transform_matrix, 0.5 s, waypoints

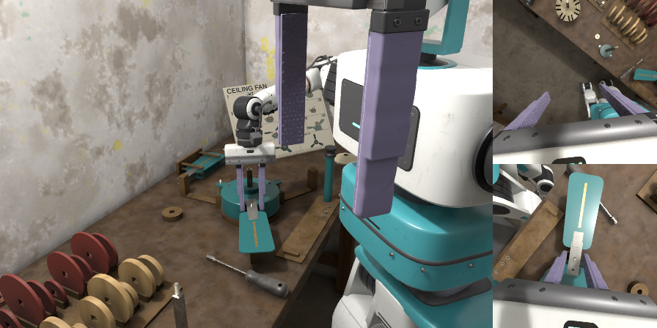R 232 -374 80, 5 19 -98, 97 -25 0, 40. L 362 251 493, 0 0 -100, 0 -100 0, 128. Base. Camera 509 522 626, -26 -87 -41, -95 30 -3
right matrix: 0.242 0.969 0.050 0.232 0.949 -0.248 0.194 -0.374 0.200 0.001 -0.980 0.080; gripper: 0.040
left matrix: 1.000 0.000 0.000 0.362 0.000 -1.000 0.000 0.251 0.000 0.000 -1.000 0.493; gripper: 0.128
base: 0.000 0.000 0.000

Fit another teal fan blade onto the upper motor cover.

right matrix: -0.049 0.999 -0.005 0.246 0.979 0.049 0.199 -0.413 0.199 0.005 -0.980 0.140
